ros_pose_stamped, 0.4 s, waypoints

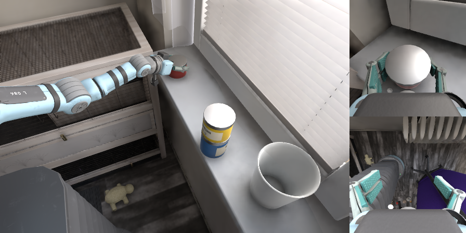R 337 -321 1126, 0 0 -100, 0 -100 0, 120. L 632 530 997, 76 41 -50, 47 -88 0, 83. Camera 364 -165 1577, 20 59 -78, 93 -37 -3
right_pose: {position: {x: 0.3373, y: -0.3207, z: 1.1263}, orientation: {x: -1.000, y: 0.000, z: 0.000, w: 0.001}}
right_gripper: {position: 0.1199}
left_pose: {position: {x: 0.6318, y: 0.5298, z: 0.9975}, orientation: {x: -0.841, y: -0.208, z: -0.485, w: 0.123}}
left_gripper: {position: 0.0830}

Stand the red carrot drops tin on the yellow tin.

right_pose: {position: {x: 0.3368, y: -0.3209, z: 1.1265}, orientation: {x: -1.000, y: 0.000, z: 0.000, w: 0.001}}
right_gripper: {position: 0.1200}
left_pose: {position: {x: 0.6338, y: 0.5075, z: 1.0575}, orientation: {x: -0.840, y: -0.210, z: -0.485, w: 0.119}}
left_gripper: {position: 0.0680}
